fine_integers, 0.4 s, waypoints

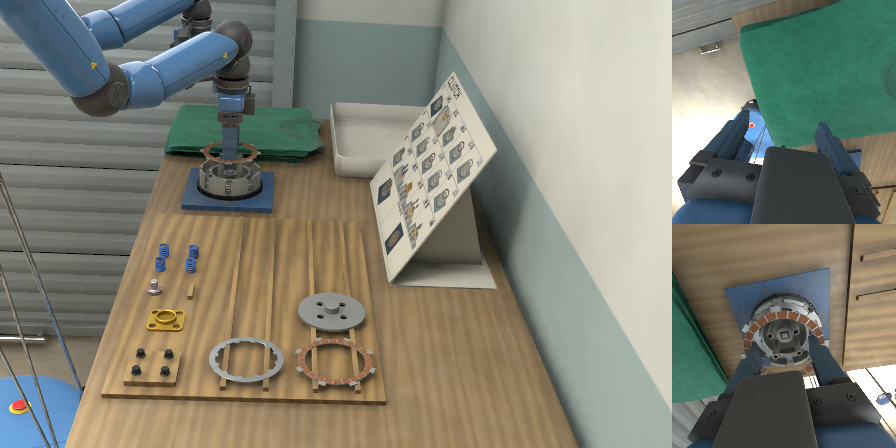R 538 39 101, 0 0 -100, -35 -94 0, 67. L 554 353 136, 0 0 -100, 72 -70 0, 94. Base. Camera 43 -1519 777, 38 80 -46, 91 -40 7
53786,3911,10081,30898,-5612,-55,6740,55353,35268,13649,-28900,-12240,22,9400,0,0,0

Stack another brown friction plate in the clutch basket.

53749,3754,9720,30949,-5613,-36,7053,55332,35201,13691,-28897,-12239,19,9400,5,-11,-2
